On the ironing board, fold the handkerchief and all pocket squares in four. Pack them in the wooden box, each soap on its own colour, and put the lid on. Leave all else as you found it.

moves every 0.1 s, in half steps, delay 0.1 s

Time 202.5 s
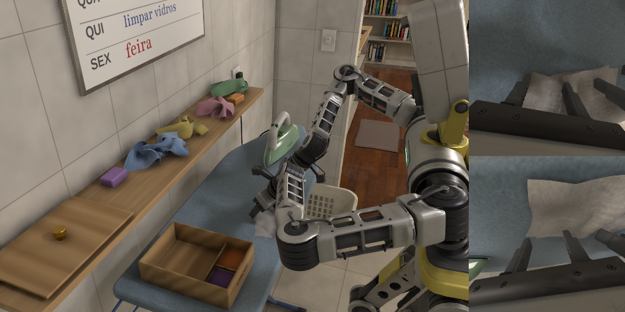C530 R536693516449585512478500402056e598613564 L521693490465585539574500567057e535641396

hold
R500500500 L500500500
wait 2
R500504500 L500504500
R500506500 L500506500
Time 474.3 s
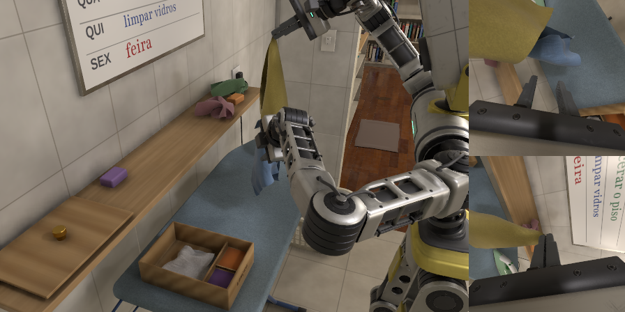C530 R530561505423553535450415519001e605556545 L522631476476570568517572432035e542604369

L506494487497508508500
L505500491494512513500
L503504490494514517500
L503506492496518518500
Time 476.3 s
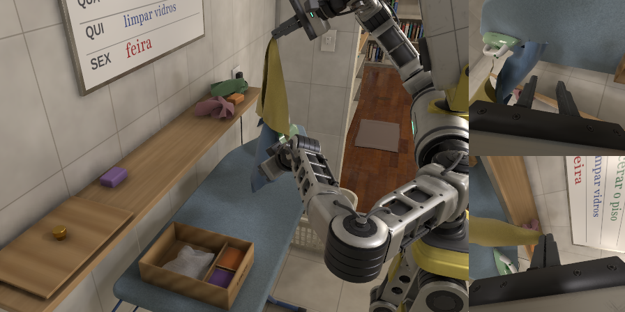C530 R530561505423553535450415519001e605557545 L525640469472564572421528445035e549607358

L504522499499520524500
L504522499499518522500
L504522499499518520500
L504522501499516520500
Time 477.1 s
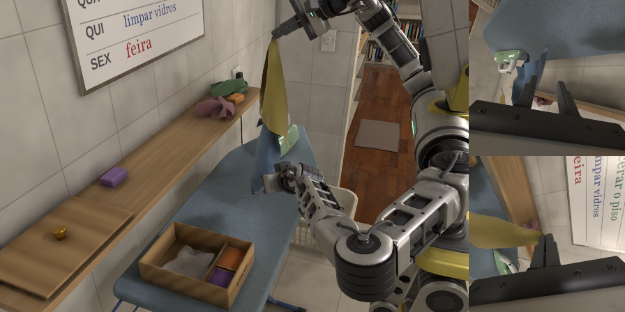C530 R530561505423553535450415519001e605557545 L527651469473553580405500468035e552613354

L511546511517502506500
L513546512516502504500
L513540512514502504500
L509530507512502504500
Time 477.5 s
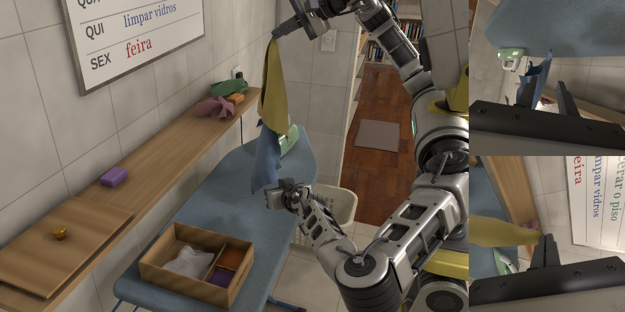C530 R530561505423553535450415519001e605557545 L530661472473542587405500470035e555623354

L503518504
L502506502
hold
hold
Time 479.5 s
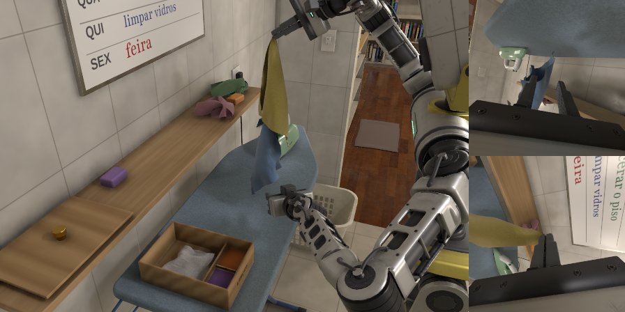C530 R530561505423553535450415519001e605557545 L531664473473538588404500470035e557629354

hold
hold
hold
L506504503506498503500
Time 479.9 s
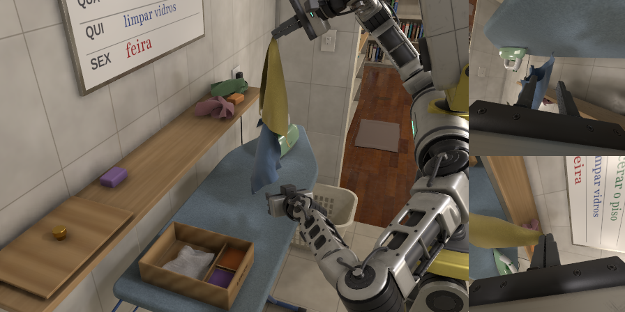C530 R530561505423553535450415519001e605557545 L531664473473538588404500470035e557629354

L513508506510496503500
L521512511516496504500
L524512517521494507500
L523514523523492509500
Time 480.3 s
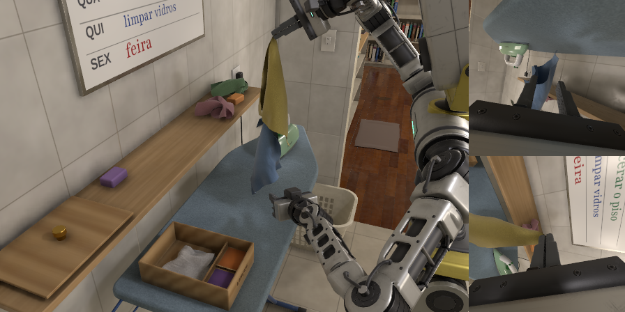C530 R530561505423553535450415519001e605557545 L533666474470531590405500469035e561637354

L519512527521490509500
L514512530519490507500
L512510532517492506500
L512508534513492506500
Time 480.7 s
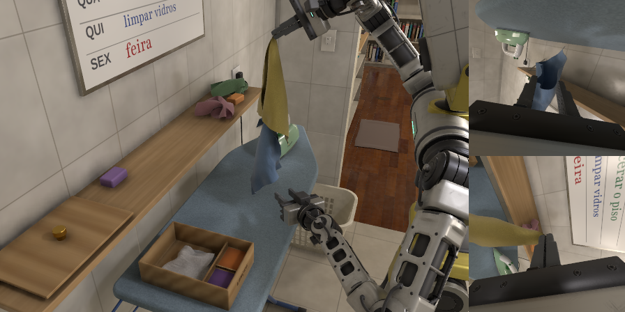C530 R530561505423553535450415519001e605557545 L538669481462512592408500462035e574657359

L512508534511492506500
L509506527507494505500
L508502519506498503500
R500500500
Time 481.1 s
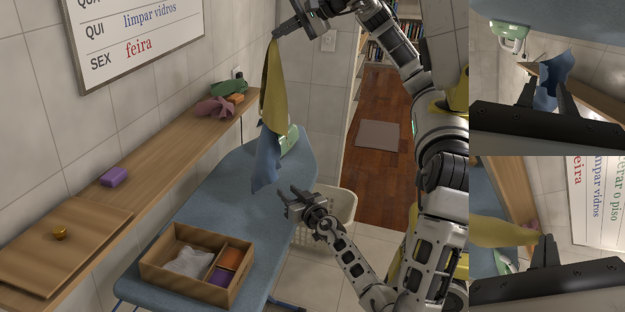C530 R530561505423553535450415519001e605557545 L540670487457504590410500457035e585669368

L502500502
hold
hold
L497500506502498500495
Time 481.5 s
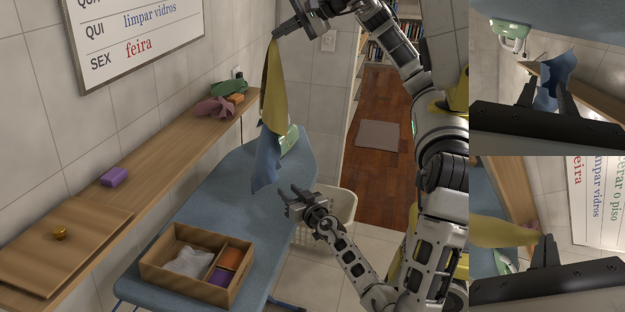C530 R530561505423553535450415519001e605557545 L540670488457503590410500457035e586670369

L494498511504496503500
L494498517505496505495
L491498521507496505500
L489498525508496503500
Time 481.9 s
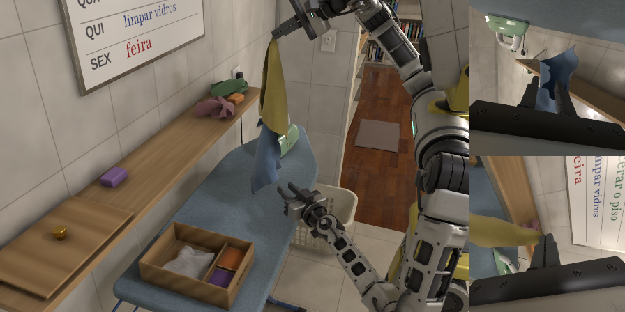C530 R530561505423553535450415519001e605557545 L539670490455499589411500455028e589673373

L486498526508494503500
L486498526507494505500
L486498526507496505500
L486498526
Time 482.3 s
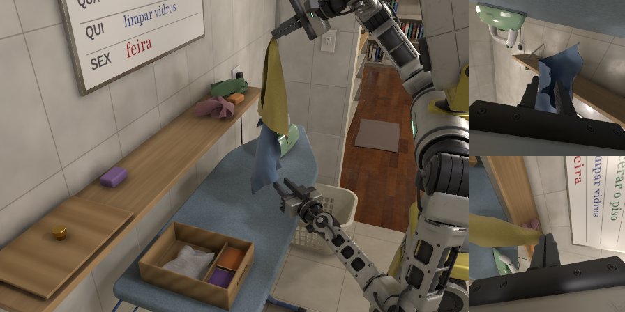C530 R530561505423553535450415519001e605557545 L536669496452493587412500452028e594678382

L486498526502498500500
L487496524
L487498522
L490498517
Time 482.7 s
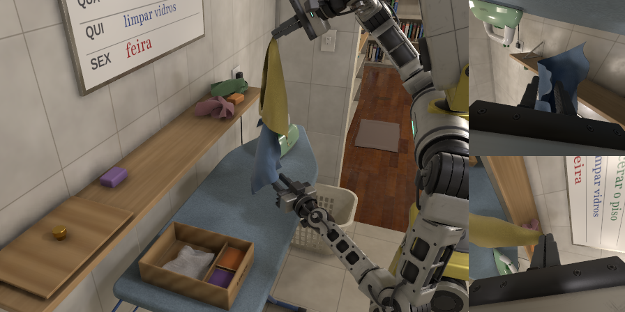C530 R530561505423553535450415519001e605557545 L534669502451491587413500451028e593679389

L492498511
L495500505
hold
L500500500
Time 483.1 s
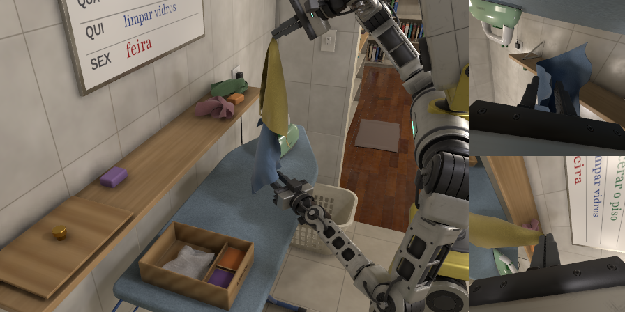C530 R530561505423553535450415519001e605557545 L532669504451491587413500451028e591679392

hold
hold
L500500500500500500495
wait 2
L500500500500500500495
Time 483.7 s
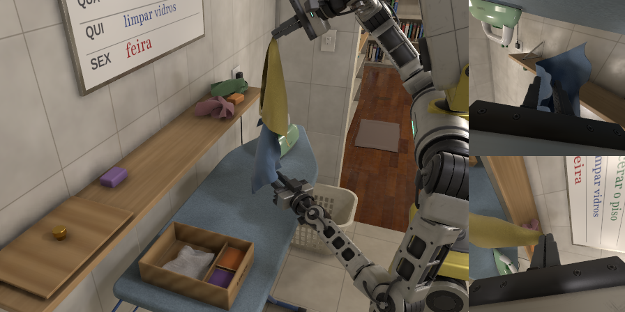C530 R530561505423553535450415519001e605557545 L532669504451491587413500451023e591679392

hold
L500500500500500500495
hold
L500500500500500500496
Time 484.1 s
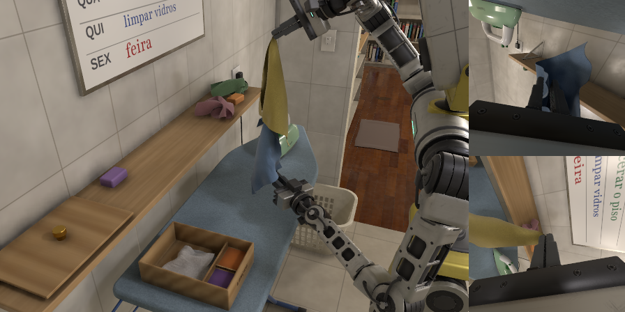C530 R530561505423553535450415519001e605557545 L532669504451491587413500451013e591679392

hold
L500500500500500500497
hold
L500500500500500500497
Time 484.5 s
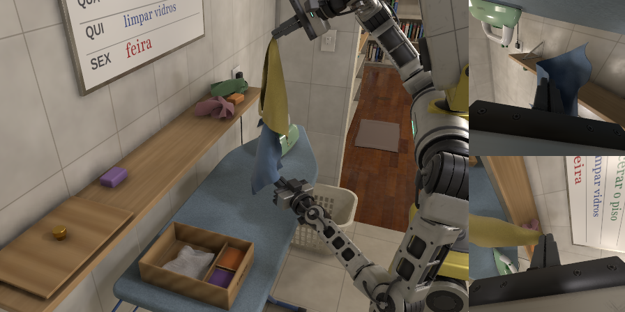C530 R530561505423553535450415519001e605557545 L532669504451491587413500451002e591679392

hold
hold
L500500500500500500505
hold
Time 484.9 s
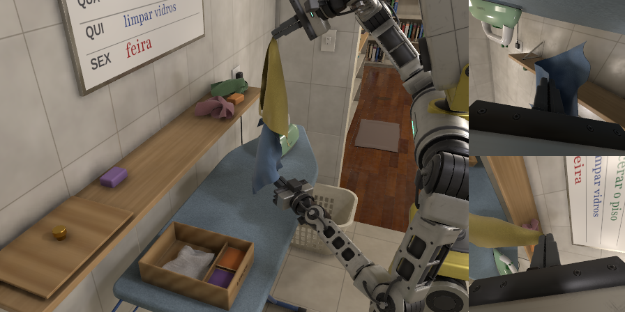C530 R530561505423553535450415519001e605557545 L532669504451491587413500451002e591679392

hold
hold
hold
hold
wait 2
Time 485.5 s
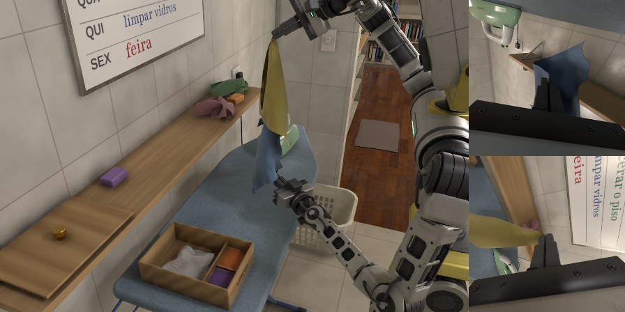C530 R530561505423553535450415519001e605557545 L532669504451491587413500451002e591679392

hold
hold
hold
hold
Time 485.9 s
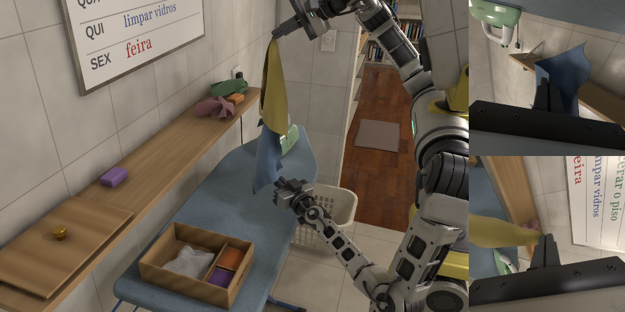C530 R530561505423553535450415519001e605557545 L532669504451491587413500451002e591679392

hold
hold
hold
R504502503 L498496500497500496500
R505502507498500500500 L492492499491500491500
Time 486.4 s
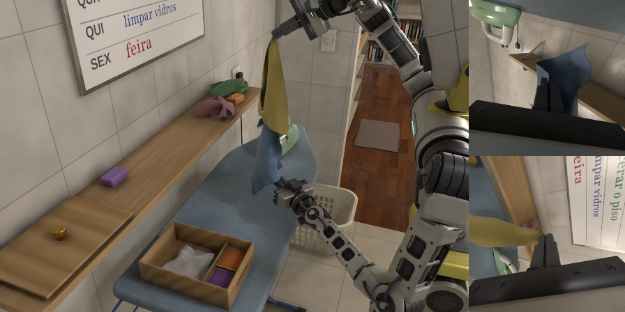C530 R530561505423553535450415519001e605557545 L532669504451491587413500451002e591679392

R509504509496500497500 L486490498488498486500
R511508511496498497500 L482488498484496482500
R512508514496498497500 L482486496481496477500
R514508516494498497500 L480486495479496475500
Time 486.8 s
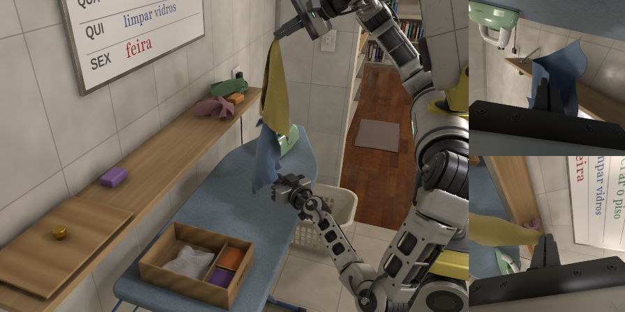C530 R532562507423555534449416520001e607558548 L529666504449503586414504449002e577674388

R514510516495498495500 L481486493481496475500
R512512514495498495500 L483484494481498475500
R512510514495498495500 L485484492481498473500
R512510514494496497500 L485482490481496473500
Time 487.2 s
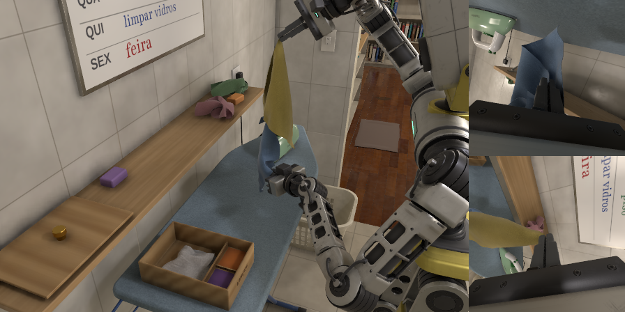C530 R535565510425558530446419522001e609560552 L525663503450525583417512446002e561662387

R510512513496496497500 L485482490483496474500
R510512513497496496500 L487482490487496474500
R511512511497496494500 L487482488493494473500
R511512511497496494500 L487480488498492471500
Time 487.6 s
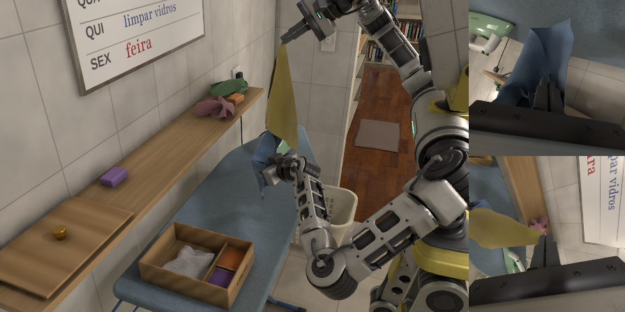C530 R537567513425561526443421523001e611562556 L522659500454545577422521441002e551653388

R510512513497496494500 L488480486500490472500e487486506
R508514513497494496500 L488480486502490470500e491490505
R509514511497494496500 L488480486502490470500
R511514511499494494500 L486480484502490470500
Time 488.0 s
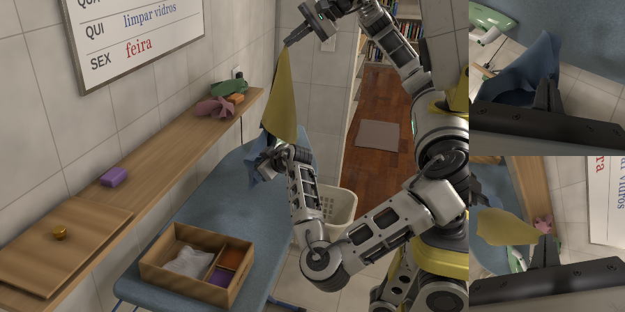C530 R539570516427565522439424523001e613565560 L520655497460555574432537436002e548649389

R511514511499494494500 L486480484504490470500
R509514511497494494500 L488480484506488471500
R509514511497494494500 L488478482506488471500
R509516511499492494500 L488478482504488470500
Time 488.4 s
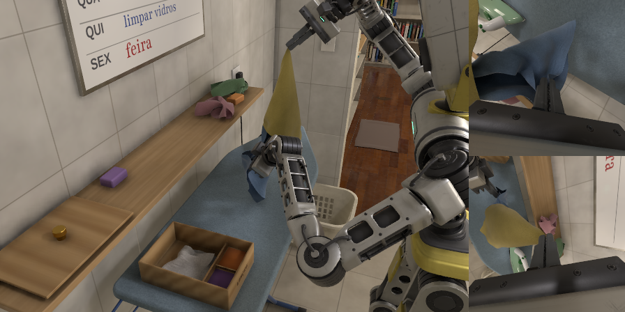C530 R541573518429568517435427522001e615568563 L517651494468561572448552433002e546646389

R509514511499492494500 L488478484504488470500
R509514511499494494500 L490478485506488471500
R507516509497494494500 L492478485506486471500
R507516507497492494500 L492476485506486473500
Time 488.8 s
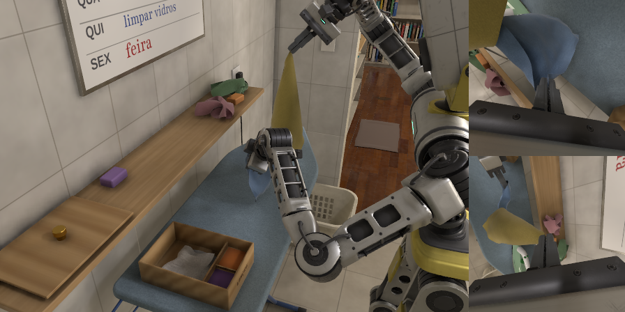C530 R543576521432572512430431519001e617571566 L514646490476565572467564431002e544643389

R507516509499492494500 L492476487506486473500
R505516509499494494500 L494476487506486473500
R505516505499494494500 L495474489506486473500
R505516505499492494500e511506508 L495474489506484473500
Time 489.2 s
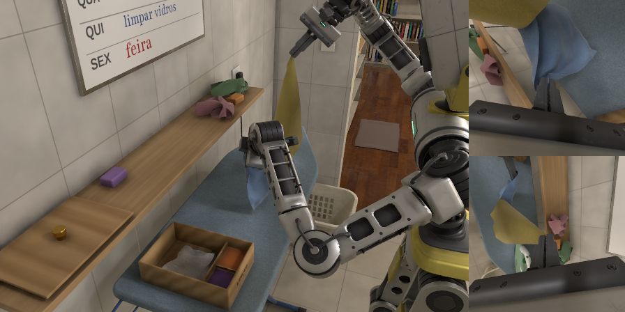C530 R545580523434575508426434516001e618574569 L513640487482567572489572431002e543641389

R503516504499492496500 L497474490503482474500
R503514504497492496500 L497472490501480478500
R503516504497492494500 L497472492501480478500
R501516504497492496500 L497470492501478478500
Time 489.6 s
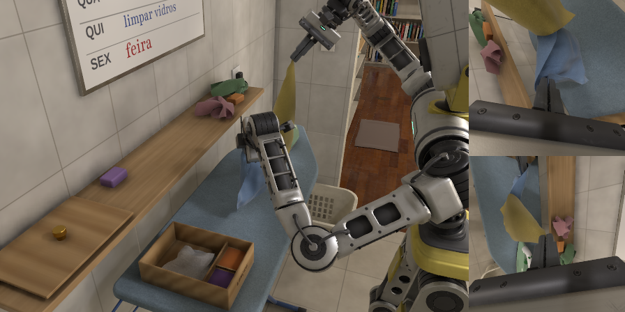C530 R546583524437578503423437512001e620576571 L512635485485568572513573433002e542638390

R502516502499492496500 L497470492499478478500
R504516503499492496500 L497470492499478478500
R504518503499490496500 L497470492499478478500
R501518504497490496500 L499470492497478479500
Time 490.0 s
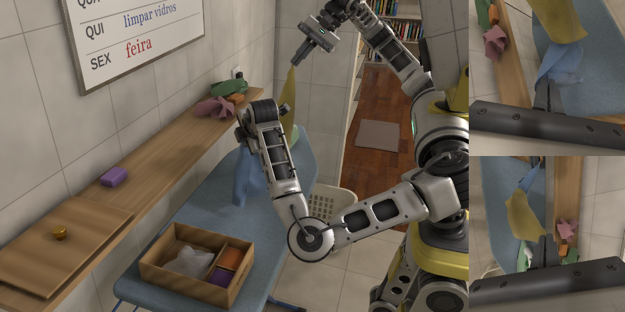C530 R546587524440580498420440508001e621579572 L511628483486571569536569437002e540634393

R502516502497492496500 L499468492497478479500
R502516502499492496500 L497468492497476479500
R502518502499492496500 L499468492497476477500
R504518503497492496500 L501468492497476477500
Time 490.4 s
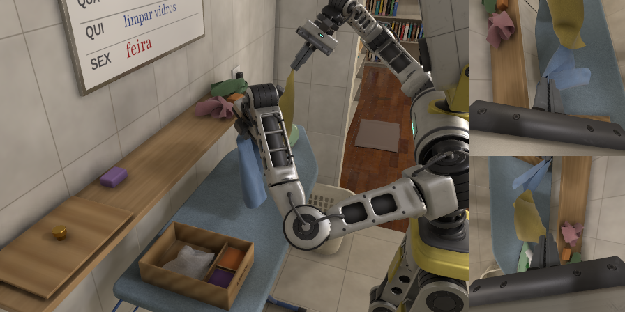C530 R547590525443582492418443504001e622582574 L511621481486575565557560444002e537629396

R504518503497490496500 L501466492497478479500
R502518500499490496500 L501466494497478479500
R500518500499492496500 L501466494497476479500
R500518500497492496500 L501466494497476479500e493456505
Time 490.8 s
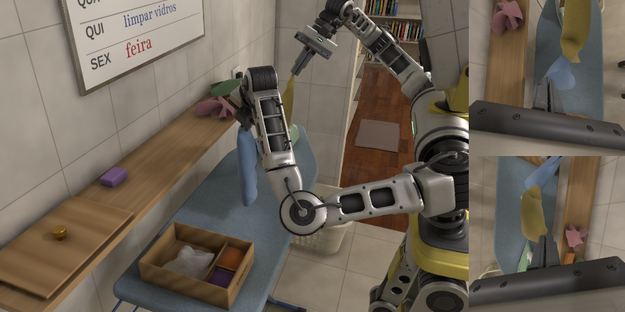C530 R547594525446583487416445500001e623584575 L511615480487578561573549452002e535622399

R502516500497492496500 L503466494497478479500e493444495
R502516500499492496500 L503468494496482481500e495448495
R500512500498494498500 L501476496498486488500e498468500
R500508500500496498500 L500482498499490492500
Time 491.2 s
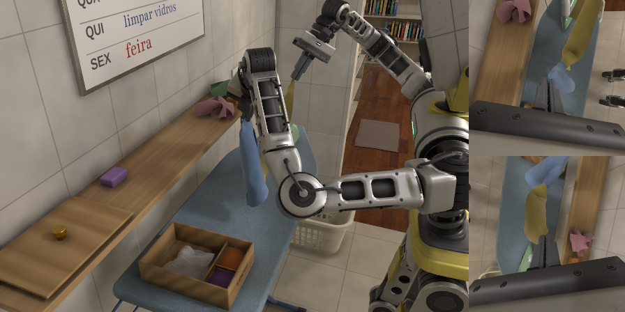C530 R547598525450584482415448495001e623587576 L511607478490582556588534466002e534612399

L502492500499494496500
hold
hold
hold
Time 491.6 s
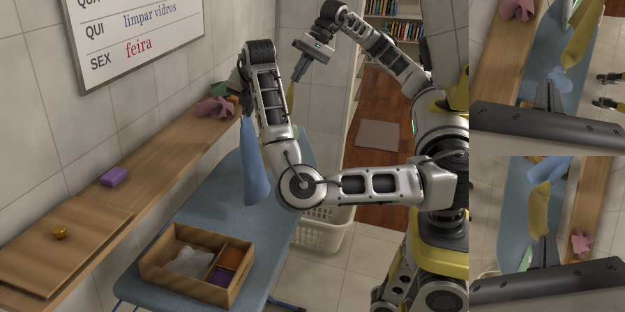C530 R547599525451585481414449494001e623587576 L512604478490583555590530470002e534610400

hold
hold
hold
hold
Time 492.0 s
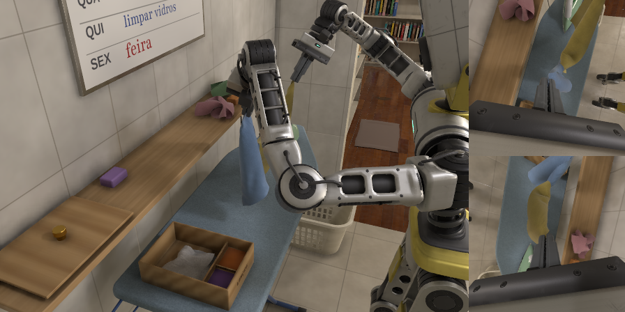C530 R547599525451585481414449494001e623587576 L512604478490583555590531470002e534610400

hold
hold
hold
hold
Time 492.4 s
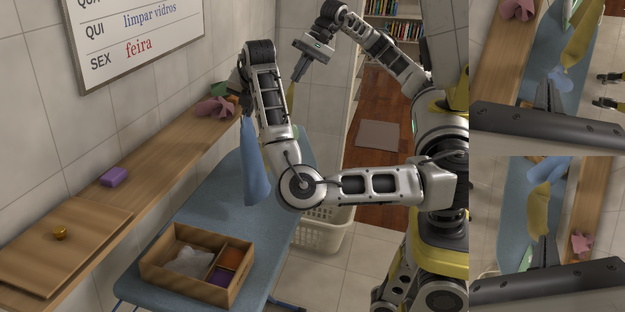C530 R547599525451585481414449494001e623587576 L512604478490583555590531470002e534610400

hold
hold
hold
hold
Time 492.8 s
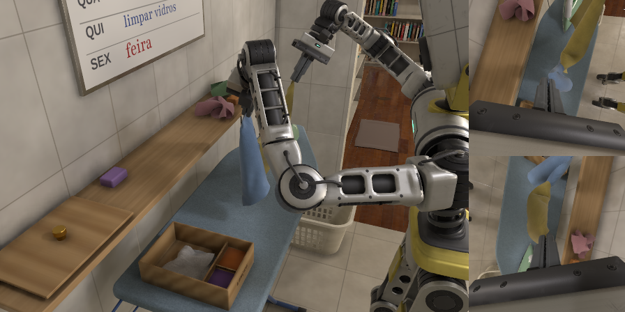C530 R547599525451585481414449494001e623587576 L511604478490583555590531470002e534610400

hold
hold
hold
hold
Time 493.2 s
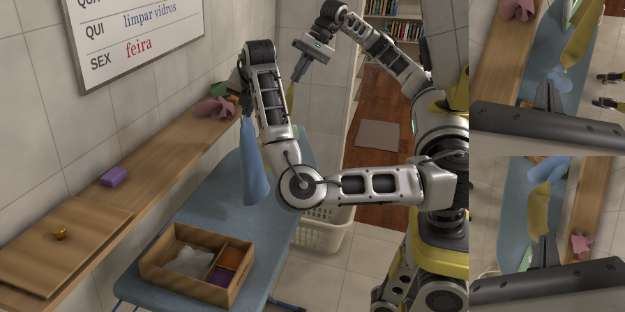C530 R547599525451585481414449494001e623587576 L511604478490583555590531470002e534610400

hold
R500502502498500500500 L498500498498504502500
R497504504498502500500 L499502496497510506500
R497504508496504497500 L499502494495518509500e500488488
R496506512497506496500 L497502492494524513500e500482484
